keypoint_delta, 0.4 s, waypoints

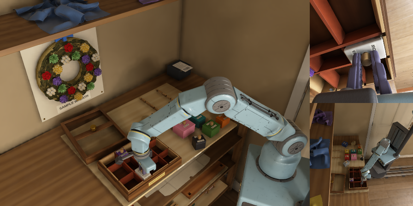R -53 930 780, 0 100 -1, 55 -1 -84, 14. Camera 1015, 0 60 80, 100 0 0

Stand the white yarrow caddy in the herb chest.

R500501500492501512508500488
